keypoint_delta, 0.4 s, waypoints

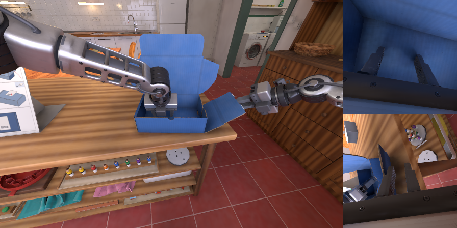R 254 268 407, -61 58 54, 69 73 -1, 20. L -35 314 410, 0 88 48, 100 0 0, 60. Base. Head 0 38. Camera 332, 0 61 79, 100 0 0

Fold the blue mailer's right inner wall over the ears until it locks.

R439479501465442500496509500 L500509501500502496500502496 B500500500
